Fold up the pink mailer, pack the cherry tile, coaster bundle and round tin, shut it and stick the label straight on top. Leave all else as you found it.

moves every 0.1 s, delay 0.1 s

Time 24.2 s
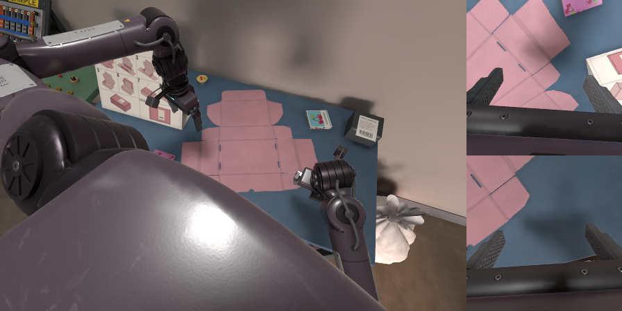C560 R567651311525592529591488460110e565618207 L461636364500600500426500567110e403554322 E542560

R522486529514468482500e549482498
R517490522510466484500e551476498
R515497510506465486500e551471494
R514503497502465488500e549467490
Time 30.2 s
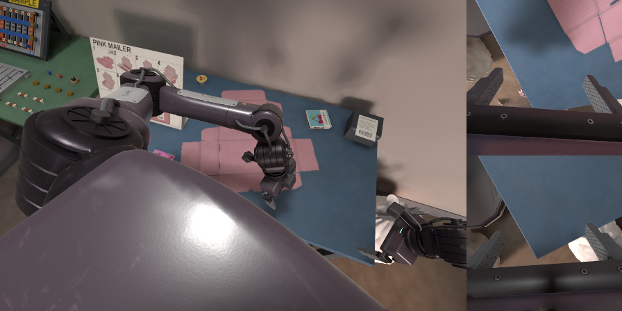C560 R598654276488596525567489574110e613572186 L539654307531595494562485577110e450582340 E542560

L502499497503504500500e509496503
L501499498502503500500
hold
hold
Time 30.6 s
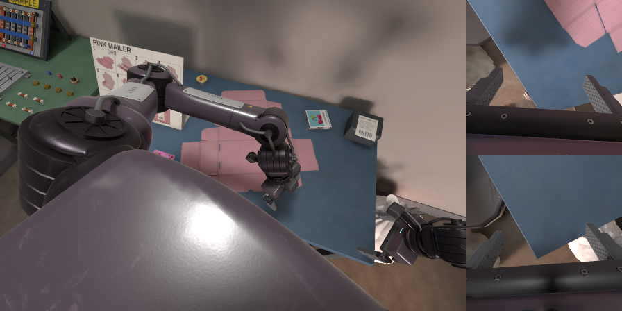C560 R598654276488596525567489574110e613572186 L540654306530595495566483573110e452582341 E542560

hold
hold
hold
L498499499
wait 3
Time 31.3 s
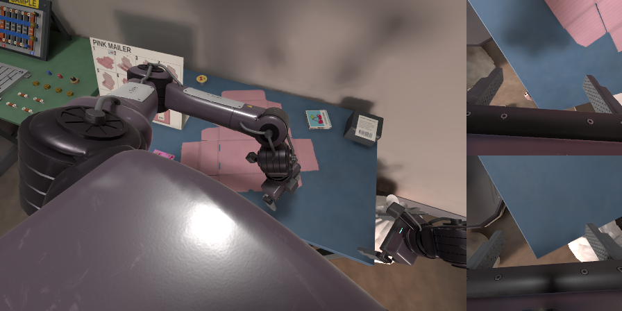C560 R598654276488596525567489574110e613572186 L540654306530595495566483574110e452581341 E542560

B500500503
B500500513
B500501527
B501501541
B501501552
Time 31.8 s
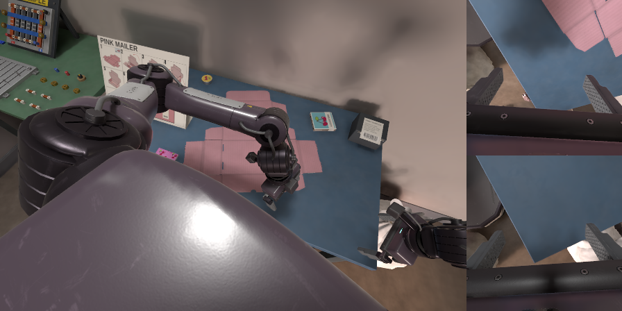C560 R597654276488596525567489574110e613572187 L540654306530595495566483574110e452582342 E542560

B501502561
B501502567
L498499500 B501502570
B501502571
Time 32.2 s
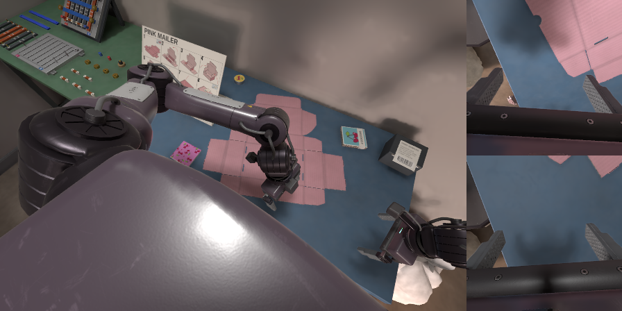C560 R597654276488596525567489574110e614572190 L540654306530595495566483574110e448581340 E542560

B501502570
B500502565
B500502556
B501501546
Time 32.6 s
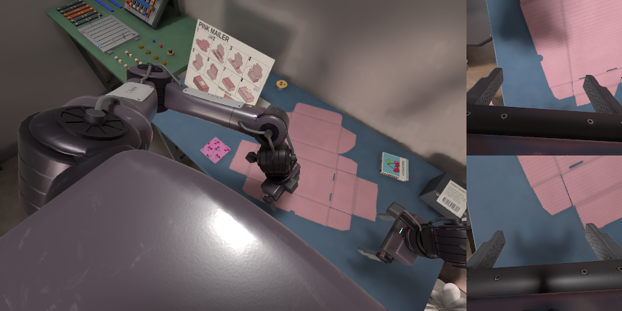C560 R597654276488596525567489574110e614572188 L540654306530595495566483574110e449581340 E542560

B501501535
B500500521
hold
hold
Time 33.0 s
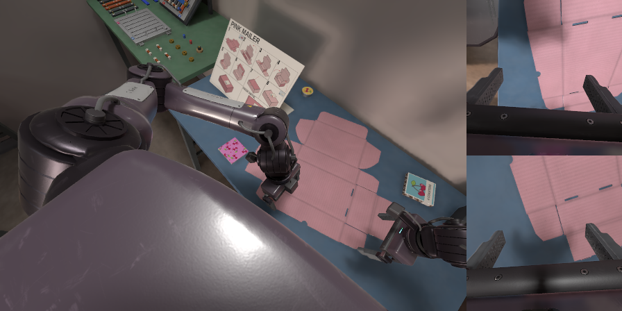C560 R598654276488596525567489574110e613572186 L540654305530595495566483574110e452581341 E542560

hold
hold
hold
hold
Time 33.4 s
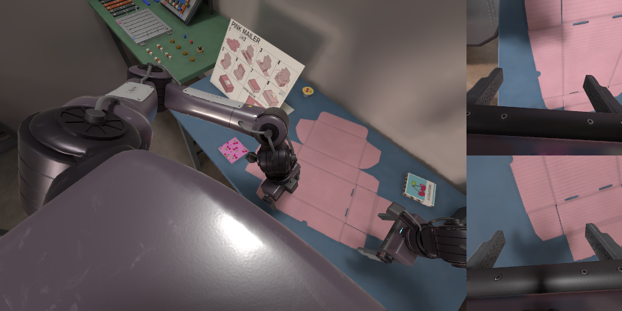C560 R598654276488596525567489574110e613572187 L540654306530595495566483574110e452581341 E542560

E490499
E465497
E432494
E405492
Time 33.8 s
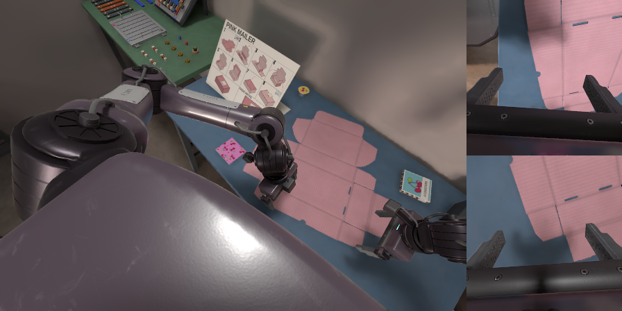C560 R594654284486596524560489579110e617572196 L534654309530595498559483579110e443582337 E537560

E393491
E401492
E428494
hold
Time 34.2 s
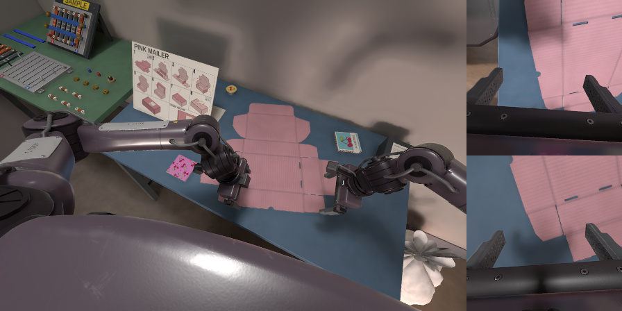C557 R561655320476596515518489598110e622573252 L496655315528595512517483597110e403582299 E510558

hold
hold
hold
hold
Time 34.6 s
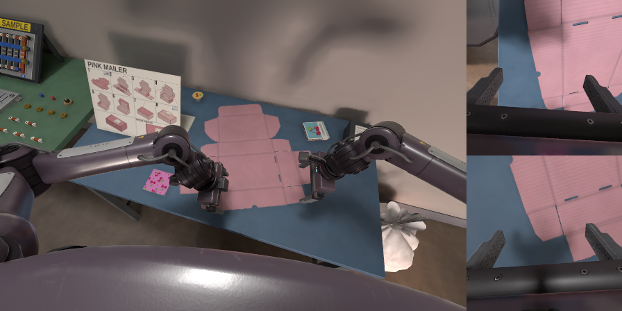C557 R556655324476596513512489599110e620573259 L492655315527595513511483598110e399582293 E507557

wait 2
R504509518503499498460 L489509517501498502460
R507519537505497495460 L479519536501495505460
R508522544506497494460 L475522543501494505460
R508521544506497494500 L476522543502494505500
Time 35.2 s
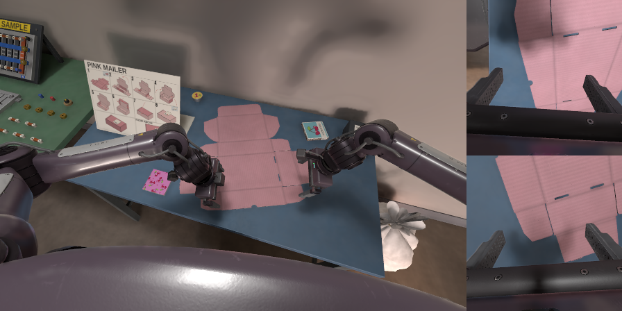C557 R559662337480596518508483598096e615576266 L485662328521596516507482598110e400582294 E507557

R509521542506497494460 L475522541502495506500
R509520541507497494460 L476521540502495506460
R509520542507497494460 L476520540503494505460
R509521543507497494460 L476521540503494505460
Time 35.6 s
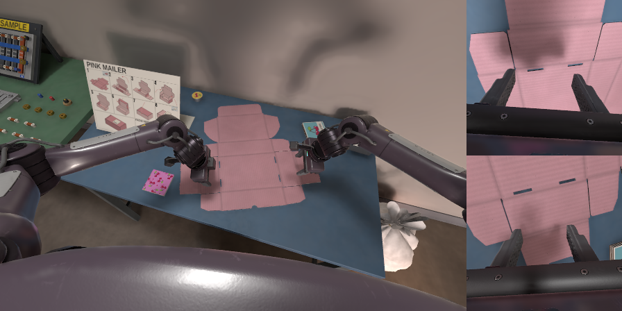C557 R562671353487596525502475597046e606580276 L475671344513597519501481598063e403583296 E507557

R508521543507497494462 L476521541502494506460
R508520543507497494500 L476520541502494506460
R508519540506497495500 L478519538502495505500
R508517536506498495500 L480518534502496504500
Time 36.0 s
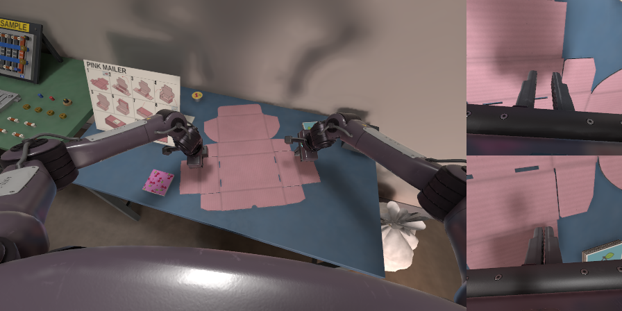C557 R566681372494594533495467594000e591583286 L465680363502597523494478597005e412585300 E507557

R506513525505498496500 L485514524502497503500
R502509510 L493510509
R500508500 L499508499
R500508497 L501508497
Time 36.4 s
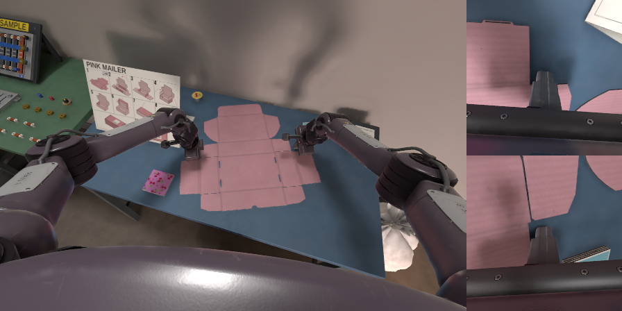C557 R568687381497593537491463592000e580585290 L460687371498597524491476597000e417586301 E507557

R501505497 L501506498
hold
hold
R500503496 L502502497e504499503
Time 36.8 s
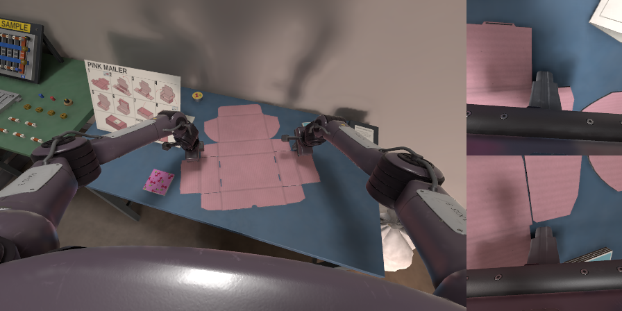C557 R568688383496592538491462592000e578585292 L460688373498597525492475597000e418587303 E507557

R500501492499501500500 L505500494
R503501483499502500500 L512500486500503500500
R507501473499503500500 L520500478500506500500
R510501467499504500500 L523500473499508499500
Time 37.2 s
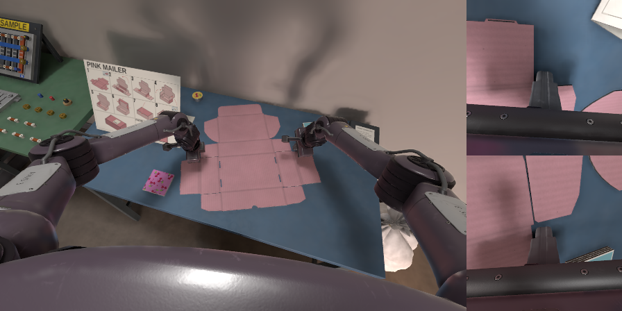C557 R569688378497592538493462592000e588586285 L463688368498597525494475597000e417586301 E507557

R511501468499504500500e525499485 L522500474499508499500
R509501471499503500500 L521500476499508499500
R506501473499503500500 L522500478499509499500
R503501473499503501500 L524500478500509499500
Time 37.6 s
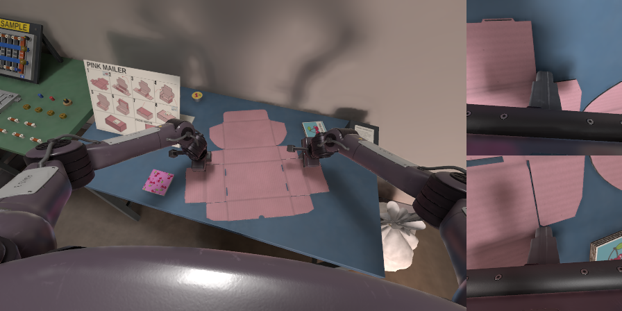C557 R574688367501592539499461592000e600585278 L470688359500597524505476597000e415587301 E507557

R501501473499503502500 L527498476500508498540
R499501472499503502500 L528489473499505497540
R497501472499503503500 L529480471499503497540
R496501472499502503500 L534482463499502497540e504502501
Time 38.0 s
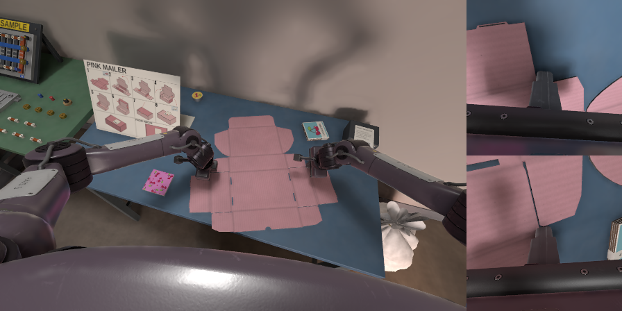C557 R578687356503592538504461592000e608585269 L478685349502597524514476596000e414588299 E507557

R509501473499504501500 L526494455498500499540e507506499
R509501473499504501500 L528498452498500499540
R509501473499504500500 L528499451498500500540
R509501473499504500500 L527499452498500500540
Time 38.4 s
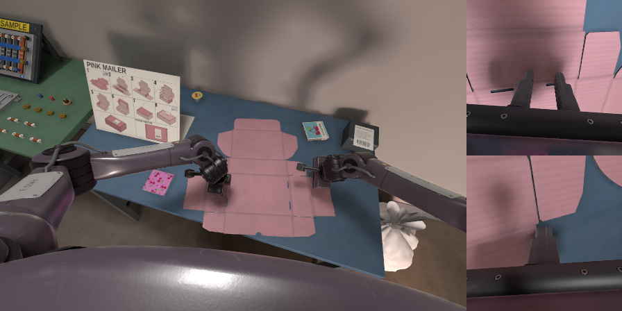C557 R581688343504592538511462592000e614583262 L492682327503598521514479597050e418592298 E507557

R505499475499503500540 L527499452498500500531
R491491485496502502540 L527499452
R473483498493500506540 L527499452499500500500
R457487503491499509540 L526499453498500500500
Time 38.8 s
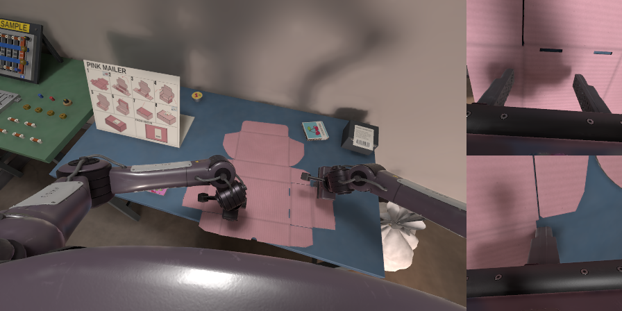C557 R577684337501594533515467593000e615582260 L504682306503598519514481597081e427600295 E507557

R447497502488498510540e477509529 L525499456e530514492
R444502501487498511540e472511532 L515499474499500500500
R444502500488498511540e469512529 L504500491
R443502499488498511540
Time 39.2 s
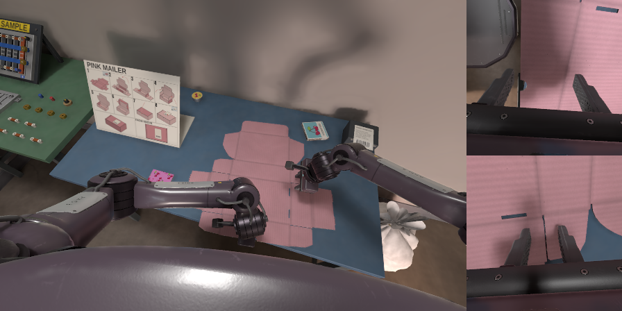C557 R556684338486598517516485598051e604586272 L511681294503598518514482597081e435604293 E507557

R447501499489498510532
R468503498493499506500
R490505498
R499507498
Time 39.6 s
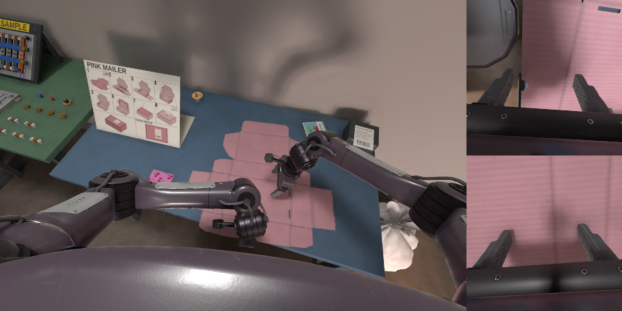C557 R539686337475597504515500599090e595590278 L512682293503598517514483597081e436604292 E507557

R500507498
R500508498
R499510497
R500511497
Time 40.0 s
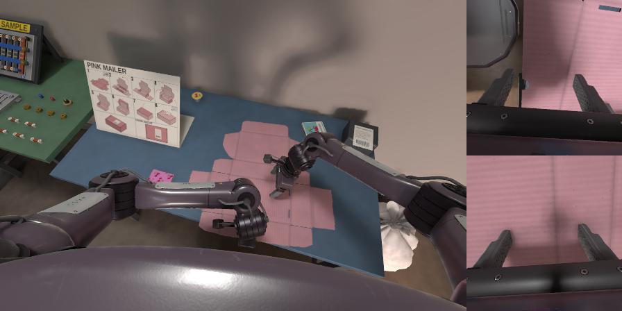C557 R539688338474597504515500599090e594590279 L512682294503598517514482597081e435604293 E507557

hold
hold
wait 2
L500500501
hold
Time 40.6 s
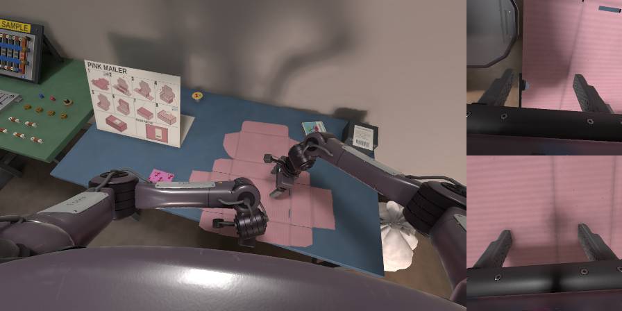C557 R539687338474597504515500599090e594590279 L512682295503598517514482597081e436604294 E507557

L500499501
hold
hold
L494513503500501500500
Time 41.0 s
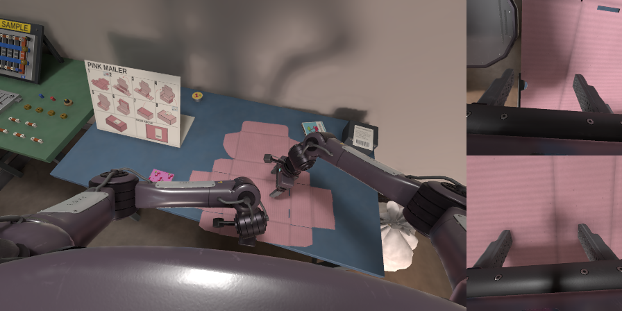C557 R539687338474597504515500599090e594590279 L512682295503598517514482597081e436604294 E507557

L490524507500502500500
L493517511
L499503512
L501491508
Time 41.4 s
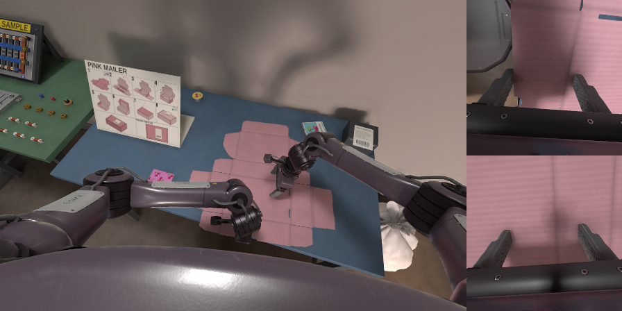C557 R539687339474597504515500599090e594590280 L510689298503599517516483597081e433603294 E507557

L501482508
R499511496 L502477509
L502476512
L504476516e506489514
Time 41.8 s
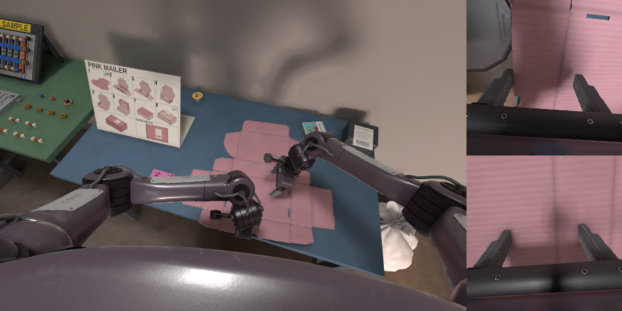C557 R539687339474597504515500599090e594590280 L509680301503599516517483597081e433602296 E507557

L504476519e508481521
L505479525e508476523
L506484528e508473523
L506492534499499500500e509472522
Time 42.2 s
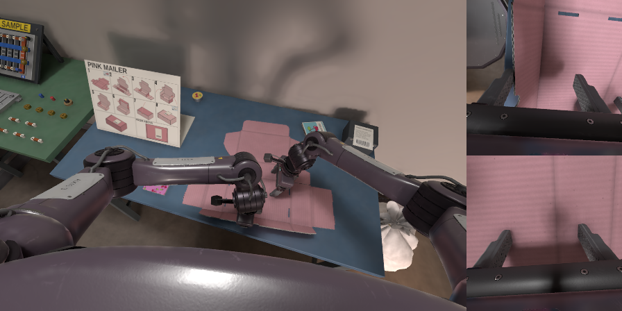C557 R539687339474597504515500599090e594590280 L512671311503599516517484597081e437592305 E507557

L506499537496499501500e511474519
L505506537e511483511
L505511535e510493505
L504517529
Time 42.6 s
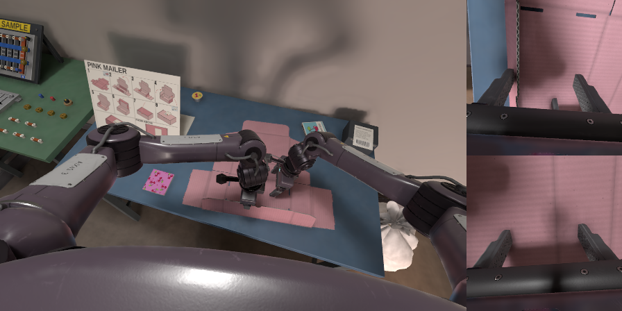C557 R539687339474597504515500599090e594590279 L514675326502599512516488598081e442585310 E507557

L503520523
L501518516
L500518513
L500519511
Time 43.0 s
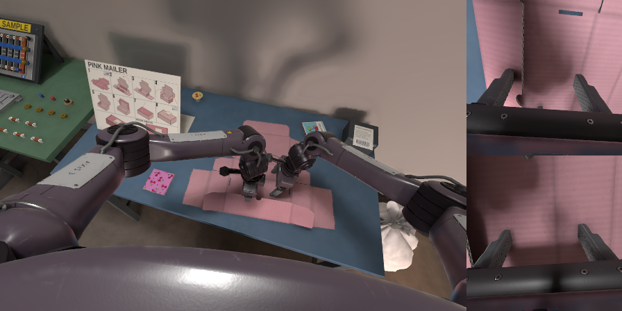C557 R539687340474597504516500599090e594590281 L515679331502600509517490598082e446586311 E507557

L500519510
L499518510504499499500
L499515508
hold
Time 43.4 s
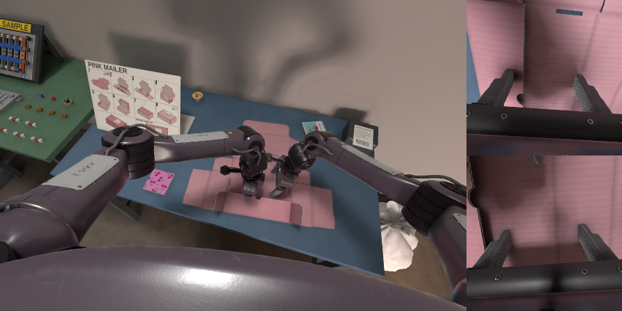C557 R539687339474597504515500599090e594590280 L515682332502600508517492598081e447586310 E507557

L499505504
L498495500
L497483494
L496476485
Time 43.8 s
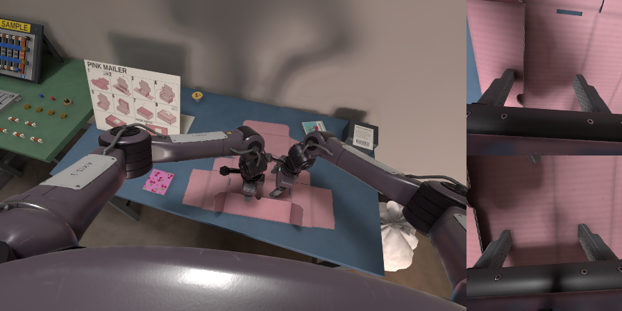C557 R539687339474597504515500599090e594590279 L514678330502599510516490598081e444586310 E507557

L496475477
L495482473e492494502
L494487473501499500460e494488506
L488483475501496499460e489481509
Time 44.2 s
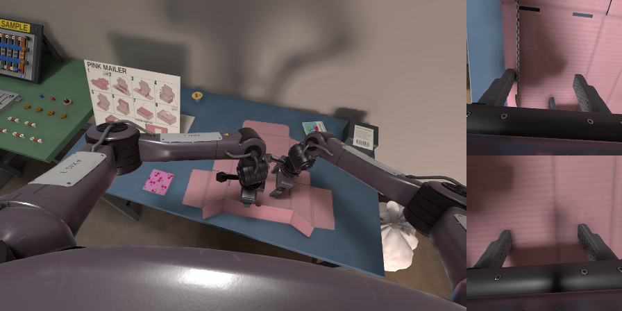C557 R539687338474597504515500599090e594590279 L513670319502599512516488598081e440583311 E507557

L482478478500493498460e482478509
L478483484499489496460e477481505
L478492489499486495460e473491499
L479496490499484495460
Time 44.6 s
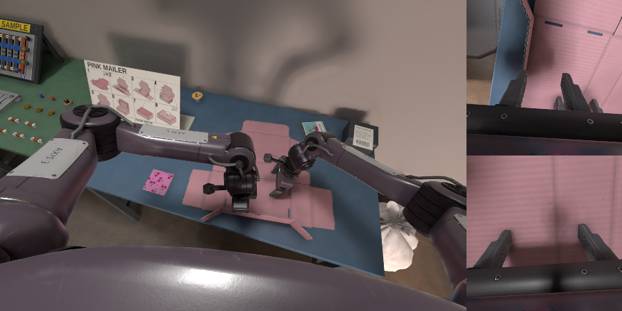C557 R539687338474597504515500599090e594590279 L504663312506599513499487599032e430576313 E507557

L481498487499483496468
L482499484498484496500
L483500482498484496500
L483501482498483497500
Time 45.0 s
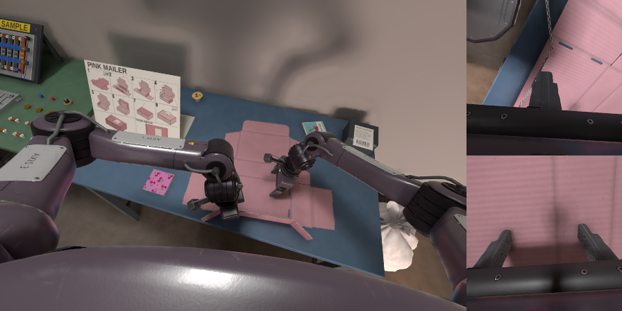C557 R539687338474597504515500599090e594590279 L496663305509599513473490596000e419577309 E507557

L484502482498484497500
L485506484498484497500
L486511487497483498500
L488518491496484498500
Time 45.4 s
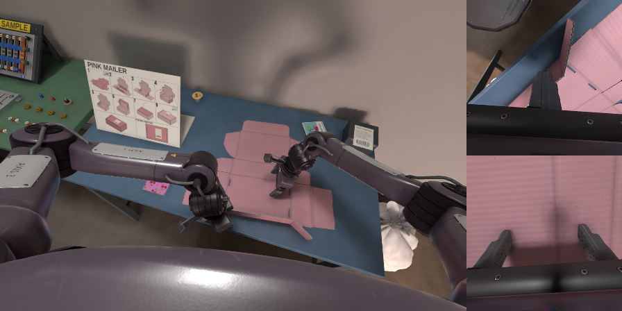C557 R539687339475597504515500599090e594590279 L489666297510599511446496584000e411580304 E507557

L490525495496484498500
L490531497496484499500
L492531499496485499500
L495519500497491499500
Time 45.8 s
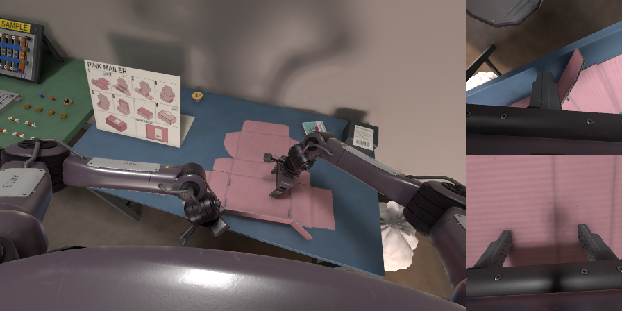C557 R539687338475597504515500599090e594590279 L485678296510599508429501571000e407585298 E507557

hold
hold
hold
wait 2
L501500499
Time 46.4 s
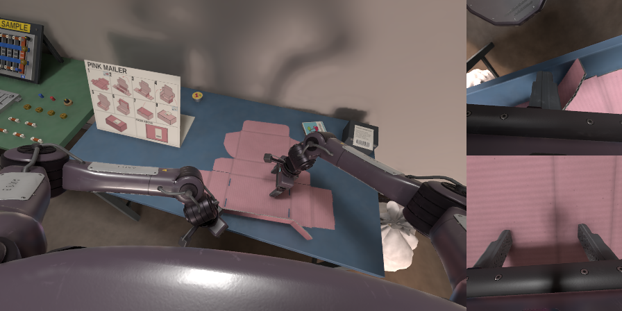C557 R539687339475597504515500599090e594590279 L485679296510599507428502569000e406586297 E507557

hold
hold
hold
L487508511502494499500
L475516524503487498500
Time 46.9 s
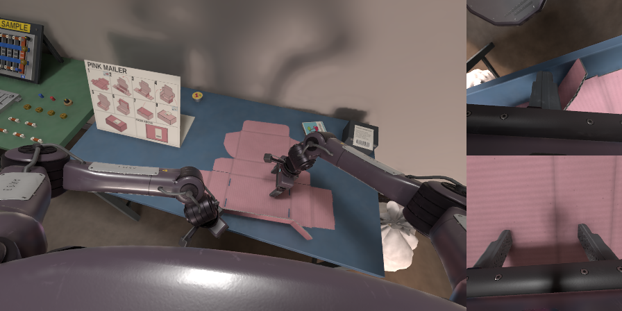C557 R539687339474597504515500599090e594590279 L485680297510599508427502568000e404585296 E507557

L475514533502485498500
L485507537500485497500
L499503538497484496500
L511501535494485496500
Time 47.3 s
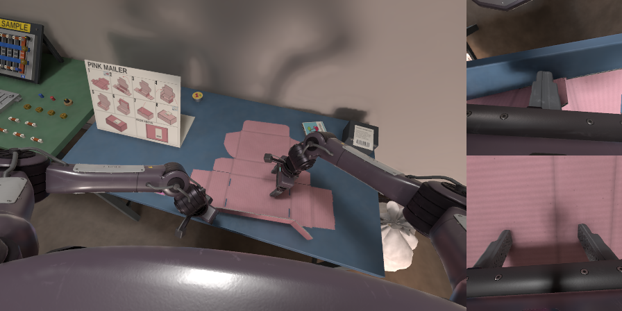C557 R539687339475597504515500599090e595590279 L476685312512599511413505550000e401584294 E507557

L523499527492486497500e525505516
L531496518492485498500e531507518
L533494507492485500500
L530495498492487501500
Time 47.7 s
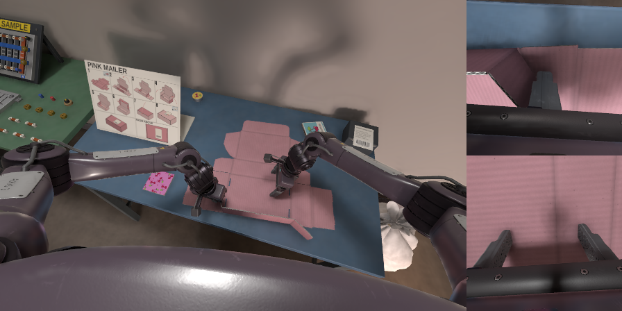C557 R539687338475597504515500599090e595590279 L487684322514599503405513527000e413587300 E507557

L527499492495492500500
L524503489
L520504487
L517504486
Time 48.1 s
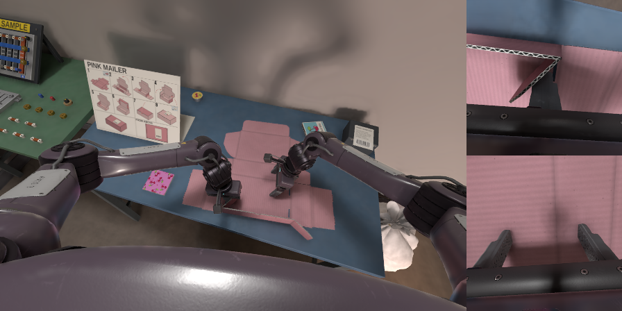C557 R539687338475597504515500599090e595590279 L498684318514599498402514517000e422591302 E507557

L512503485
L508502485
L504501490
L501501499
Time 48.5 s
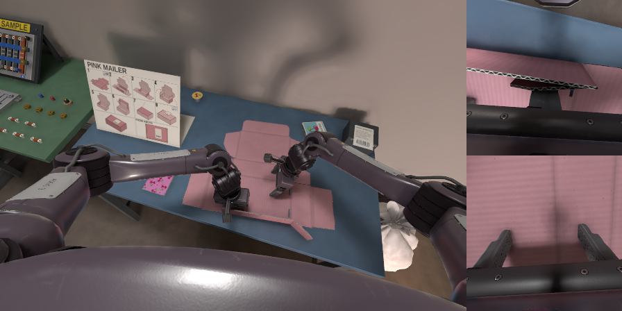C557 R539687338474597504515500599090e594590279 L503685312514599498402514517000e424593301 E507557

L497502520500500502500e509494508
L492503541500500504500e517490513
L484503549501500505500e515489512
L477501545501500506500
